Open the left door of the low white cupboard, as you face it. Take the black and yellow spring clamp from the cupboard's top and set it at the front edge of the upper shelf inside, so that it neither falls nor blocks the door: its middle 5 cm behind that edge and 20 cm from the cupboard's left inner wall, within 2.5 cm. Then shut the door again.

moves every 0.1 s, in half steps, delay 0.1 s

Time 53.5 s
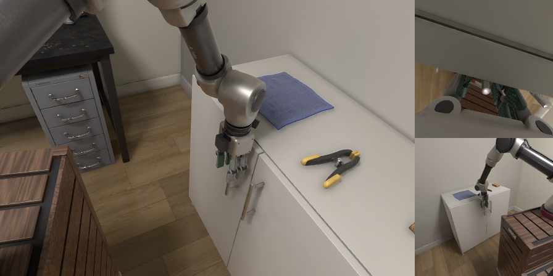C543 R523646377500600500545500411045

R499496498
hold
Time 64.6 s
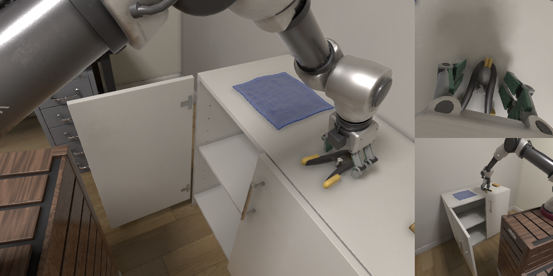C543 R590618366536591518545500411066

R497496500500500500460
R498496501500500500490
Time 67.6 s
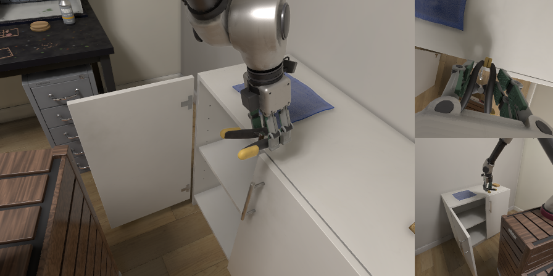C543 R534601366528596501542488410051

R423576530490502502500
R443592537491502501500
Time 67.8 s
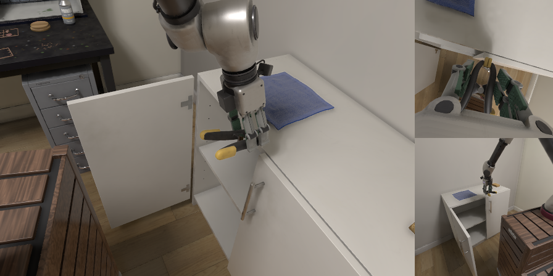C543 R526605367528596498542486410051

R463602541493502500500
R475606542493502497500
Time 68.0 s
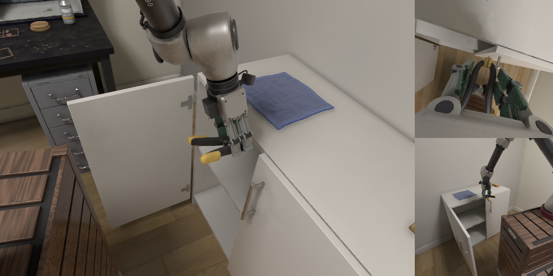C543 R520618372527596493541482411052

R487606544
R492608545498500497500
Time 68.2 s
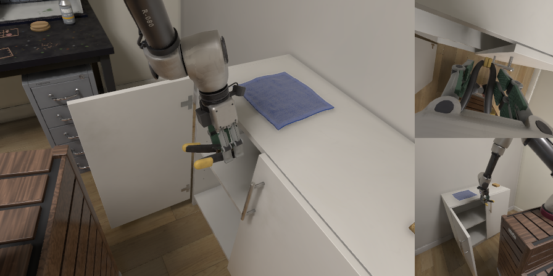C543 R518629377528595490540479411052

R500608542499500496500
R505608543498500494500
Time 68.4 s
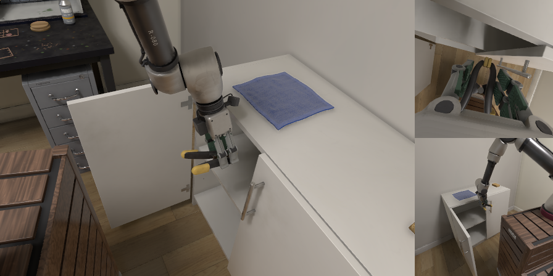C543 R517637381529595489540478411051

R509606545501500494500
R512604545501500494500
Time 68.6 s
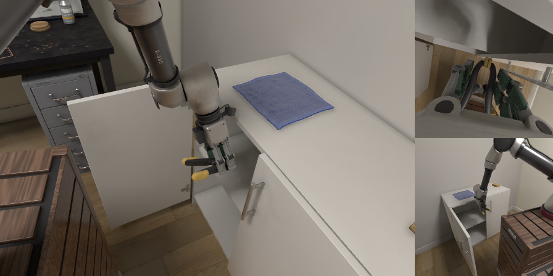C543 R518652386531594488539476411051

R517604545501498492500
R519604545503498490500
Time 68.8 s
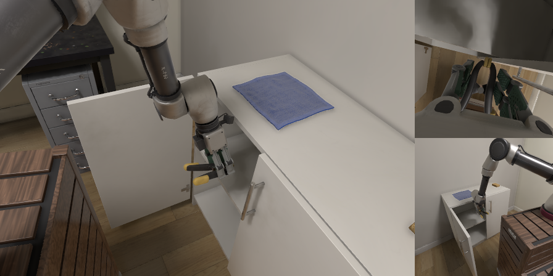C543 R519663391533594488538475411051

R522602546503498490500
R524596544504498492500
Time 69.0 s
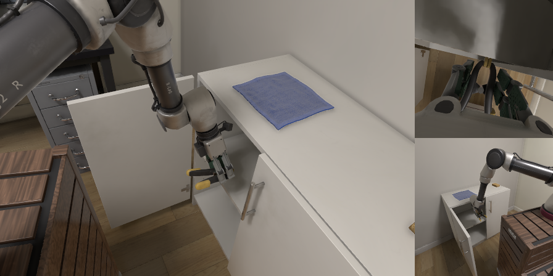C543 R521674395536593488538474411051

R523582540504498492500
R520566532505498494500
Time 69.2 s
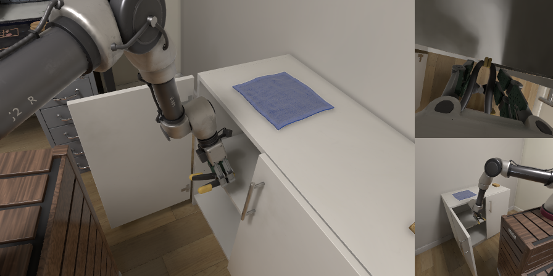C543 R523682399538592488538473411051

R516542523
R512524514503498498500
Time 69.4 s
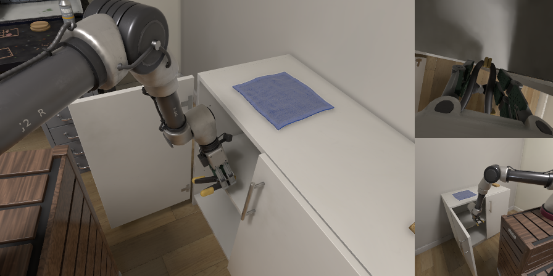C543 R525691403540591490537474411051

R506508505
R501500502502500499500
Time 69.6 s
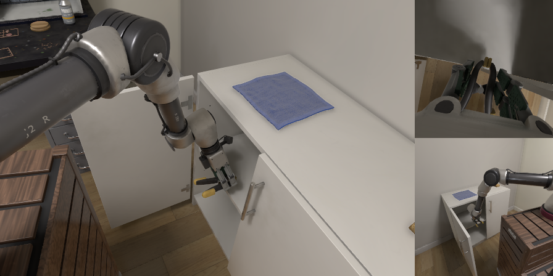C543 R526693404540591491538474411051

hold
hold
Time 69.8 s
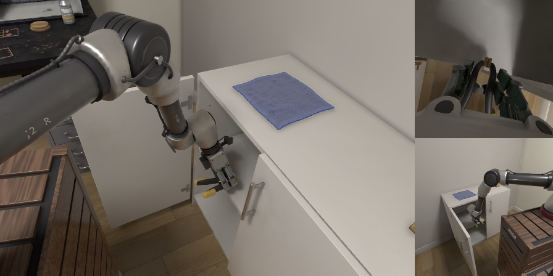C543 R527693404541591491538474411051

R505504504502500499500
R510516510504500499500
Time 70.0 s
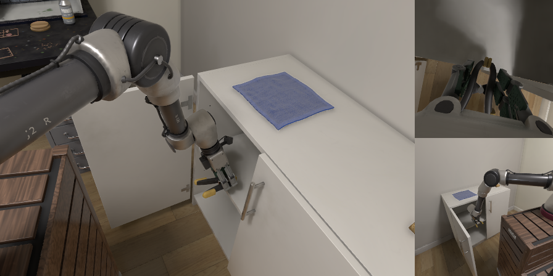C543 R527694405541591492538475411051

R521534522507498500500
R531542537511496502500
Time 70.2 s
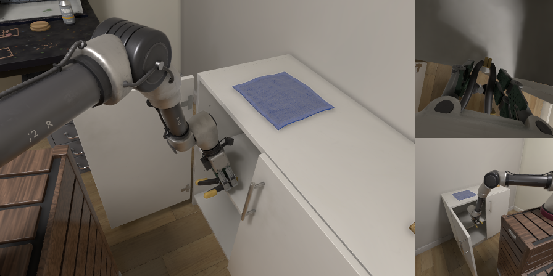C543 R529697407541591494538477410051

R543542548518494505500
R553530555523494506500
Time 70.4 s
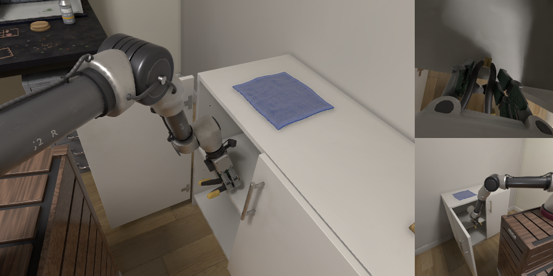C543 R532701410540592497539480410051

R559514556528492505500
R557500553527492503500
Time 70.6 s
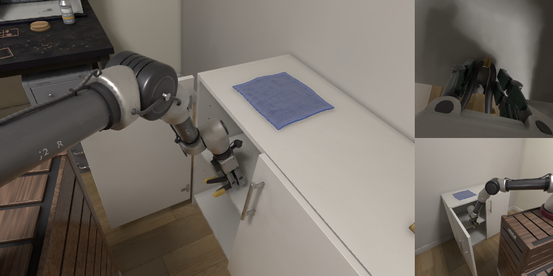C543 R537704416538592505541488410051

R546496541520494501500
R531500527513496501500
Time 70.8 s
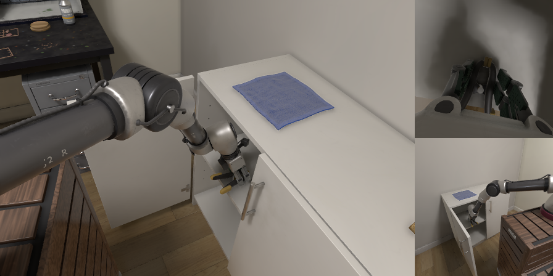C543 R544705421536592516544498410052

R519502516
R510502508503498500540
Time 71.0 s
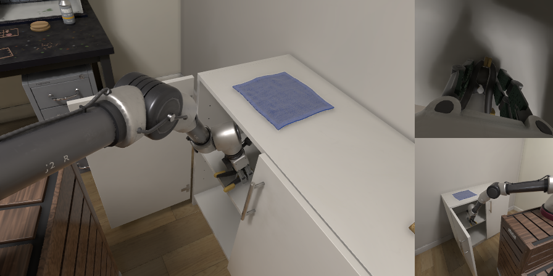C543 R546705423536592518545500411052

R502500503502500499540
R502498499500500500540
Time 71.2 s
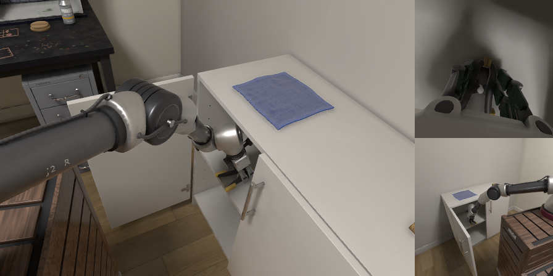C543 R547706424536591519545500411052

R499498498500500500540
R499498498500500500540
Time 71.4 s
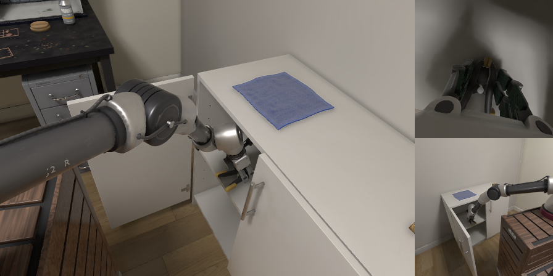C543 R547706424536592518545500411061

R499496498502500499540
R499494498502500499525
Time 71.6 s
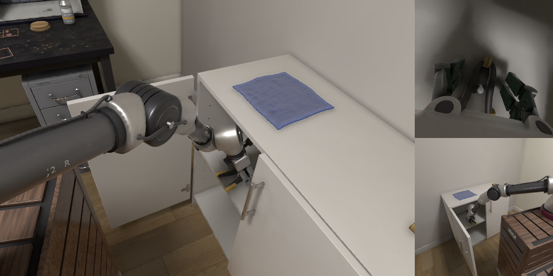C543 R547706424536591519545500411091

hold
hold
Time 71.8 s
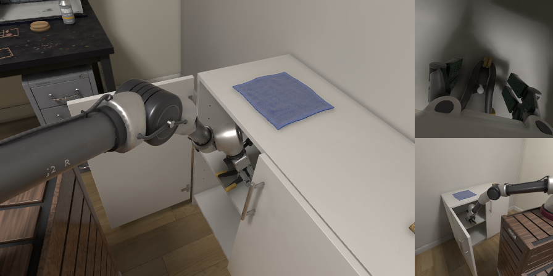C543 R547706424536591519545500411092

hold
hold
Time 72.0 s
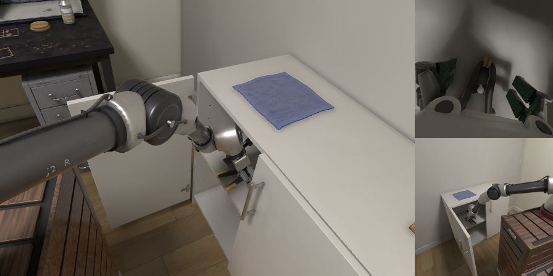C543 R547706424536591519545501411109

hold
hold
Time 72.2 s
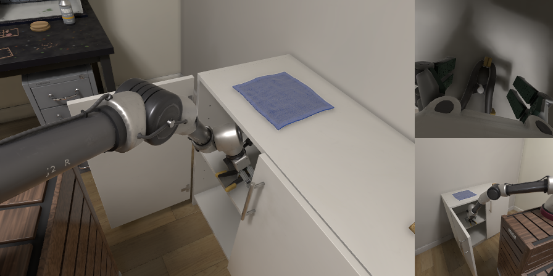C543 R547706424536591519545501411110

hold
R498492497
R494490495499500498500
R491484491498502497500
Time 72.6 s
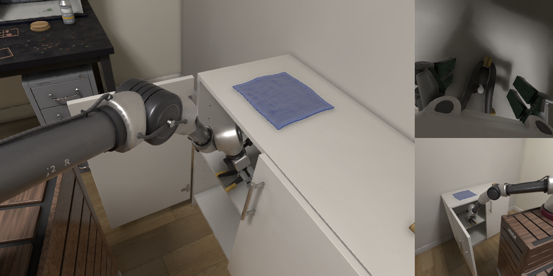C543 R546705423536591519545501411110

R483482490497502495500
R481476494496502491500
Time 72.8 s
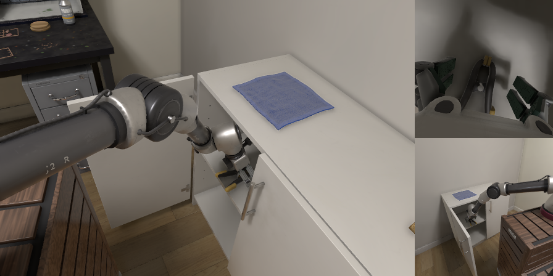C543 R546705423537591518545499411110

R478476501497500485500
R475472513499500481500
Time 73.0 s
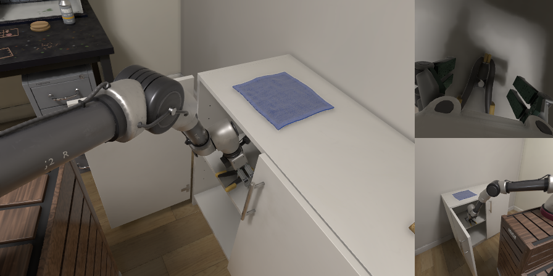C543 R544703422540590516544496410110

R468466520503500480500
R452448529505498482500
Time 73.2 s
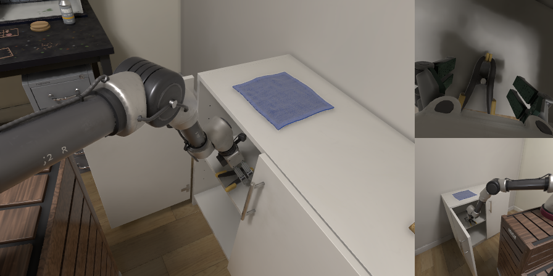C543 R541699424548587515543492410110

R437430525504498485460
R424416514501498494460
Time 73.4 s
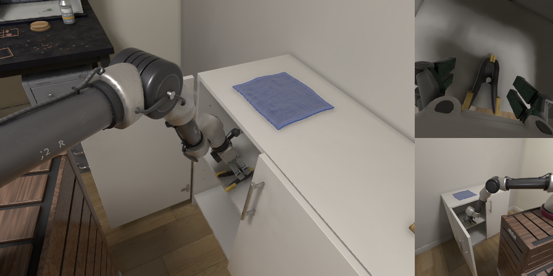C543 R536694427553583517543490410110

R423410495495500503460
R426406481490502510500
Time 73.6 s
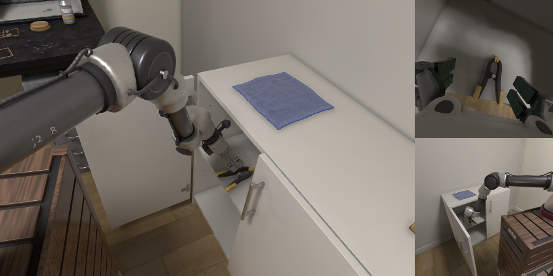C543 R530688428555582517543490410110

R427404473486504512500
R429402472488504514460
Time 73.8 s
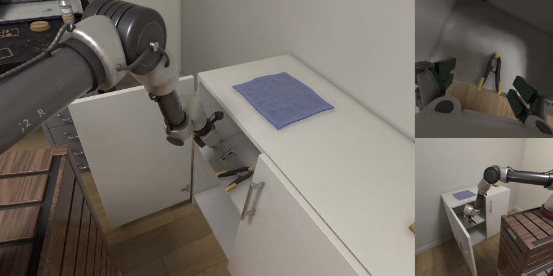C543 R520677426552585514543488411094

R430398473488504514460
R432396477489504512460
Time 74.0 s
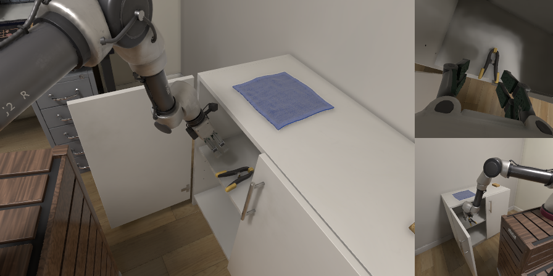C543 R515669425549587511543487411070

R432396479491504511460
R434398483492502510460
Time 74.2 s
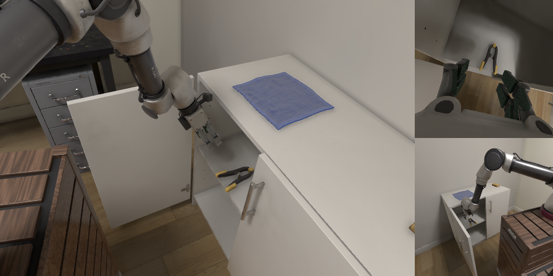C543 R506657422544589507543486411054

R432398484494502512460
R432398487495502513477
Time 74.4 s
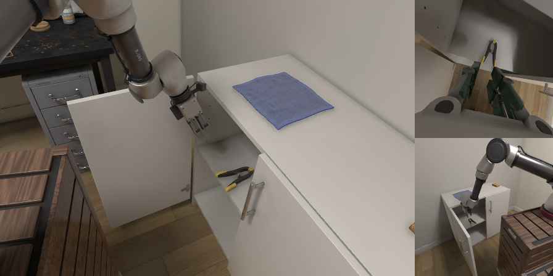C543 R501649421542591506543486411023

R429398489496502512500
R425402494498500514500
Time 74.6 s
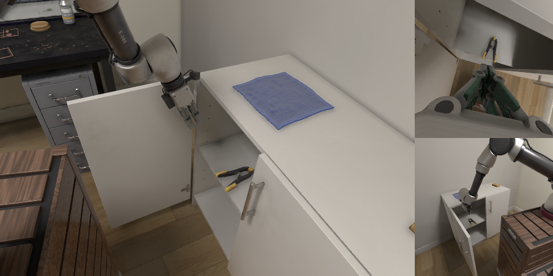C543 R495639420538592505543487411000

R420406500497500517500
R415412511498500518500
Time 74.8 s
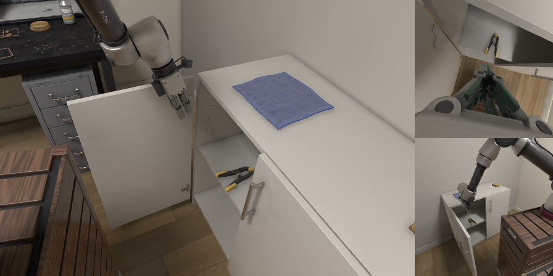C543 R487629419534594504544488411000

R408422523498500518500
R403434536500500517500
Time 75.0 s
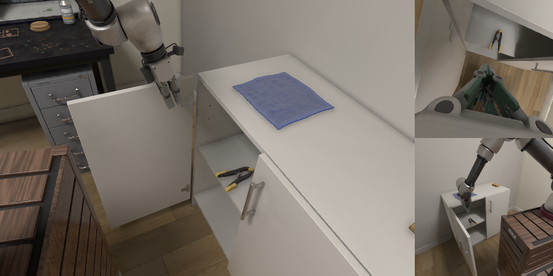C543 R479620420529596504544490411000

R397448545500500517500
R395464552498500518500
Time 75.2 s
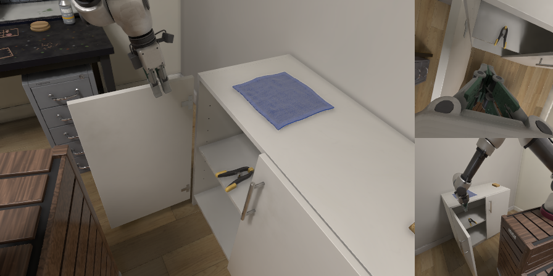C543 R470614423523597504545493411000

R391480554499500520500
R390504553499500520500
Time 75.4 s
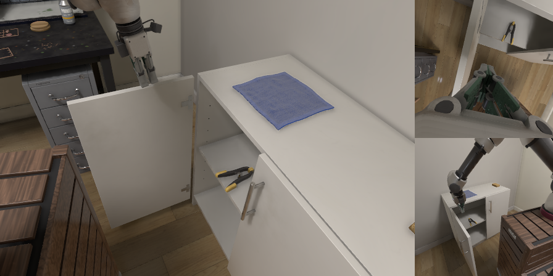C543 R459610429518598504545495411000

R393528546497500520500
R405558535495500518500
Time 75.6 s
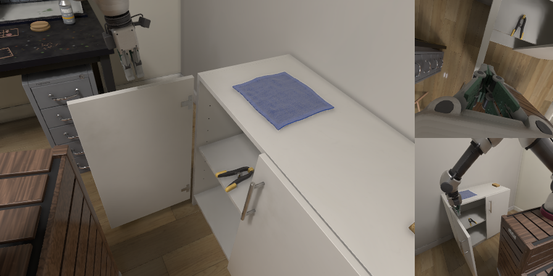C543 R446611435510599503545498411000

R420578522496500515500
R444586507496500512500
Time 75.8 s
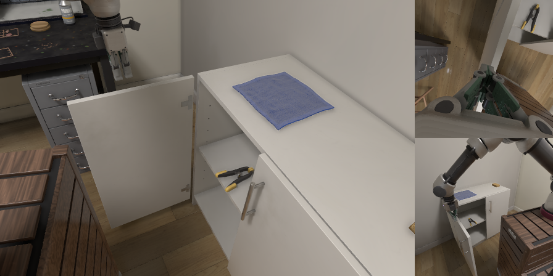C543 R439615438506600501545498411000

R466580497
R487560492
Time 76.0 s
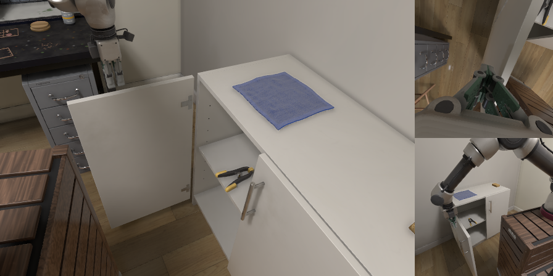C543 R433624439503600500545499411000

R494536492502500503500
R499514496
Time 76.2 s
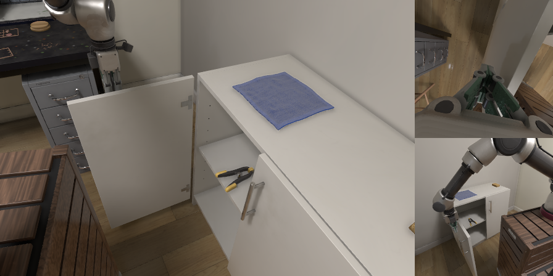C543 R431631439501600499545499411000

hold
R499498498
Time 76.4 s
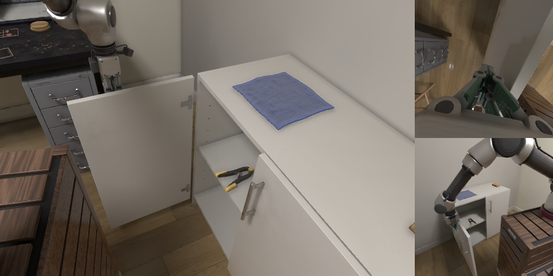C543 R431634438500600500545500411000

hold
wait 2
R501496492
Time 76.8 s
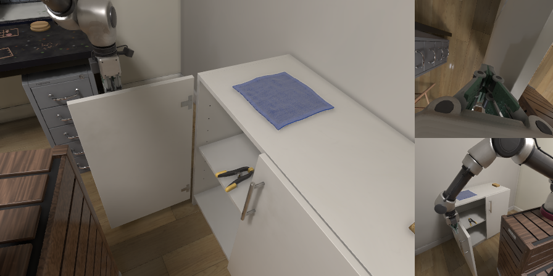C543 R431634438500600500545500411000

R506496484
R514496468
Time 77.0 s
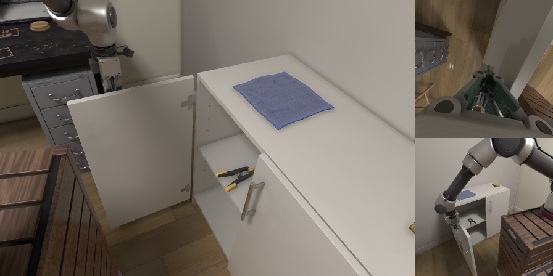C543 R432634437500600500545500411000

R521496453
R531496437
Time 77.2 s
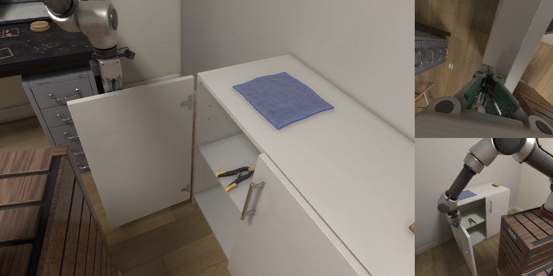C543 R434634433500600500545500411000

R540496428
R548496425
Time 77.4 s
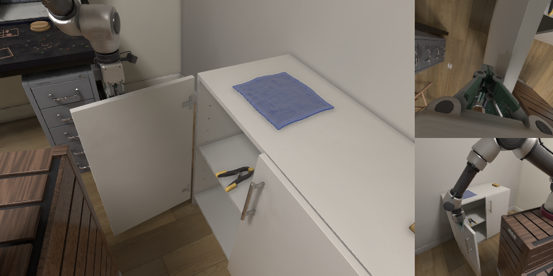C543 R437634427500600500545500411000

R552496427
R558496430
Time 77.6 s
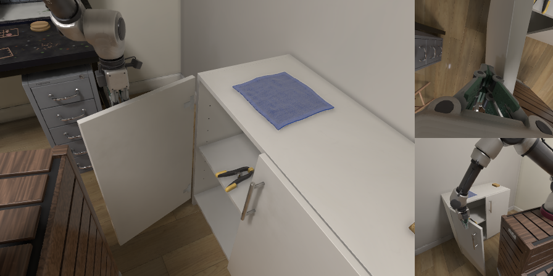C543 R443634418500600501545500411000

R562496435
R568496440
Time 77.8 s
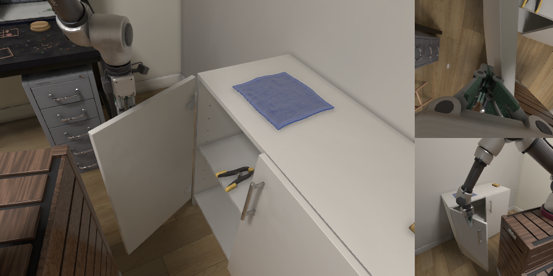C543 R448634413500600501545501411000

R571496445
R575496450
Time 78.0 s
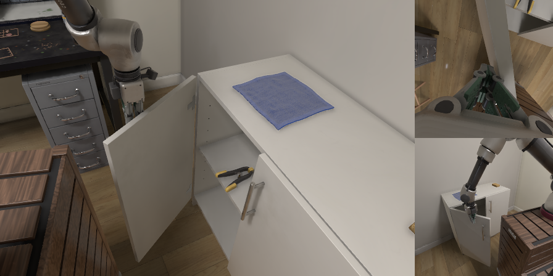C543 R457634406500600500545500411000

R577496456
R577496463
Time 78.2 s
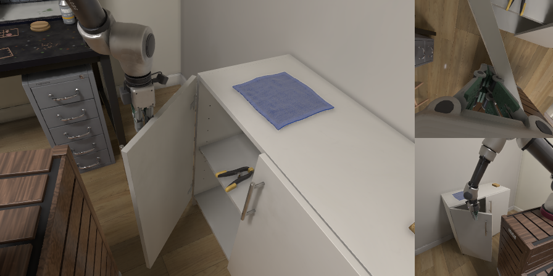C543 R465634401500600500545500411000

R577496470
R576496476
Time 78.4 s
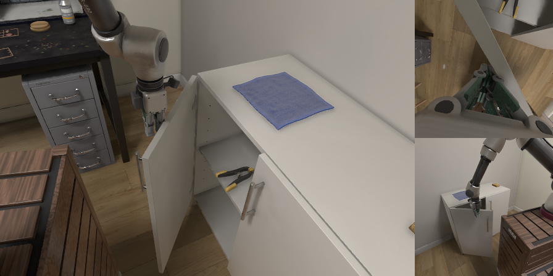C543 R473634398500600500545500411000

R575498482
R571498487
